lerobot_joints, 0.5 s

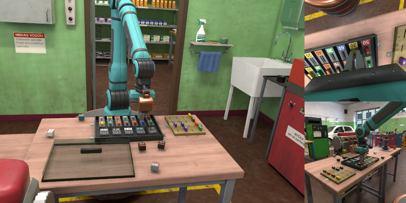R joints 18 -5 131 0 54 8, 502 -143 39, 0 0 -100, 44 90 0, 7. Camera 1367 -802 532, -72 60 -36, 62 78 7
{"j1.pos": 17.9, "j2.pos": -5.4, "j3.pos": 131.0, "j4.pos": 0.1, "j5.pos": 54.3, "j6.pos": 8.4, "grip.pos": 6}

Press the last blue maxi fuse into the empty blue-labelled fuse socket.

{"j1.pos": 17.8, "j2.pos": -5.8, "j3.pos": 130.5, "j4.pos": 0.1, "j5.pos": 55.3, "j6.pos": 8.6, "grip.pos": 20}
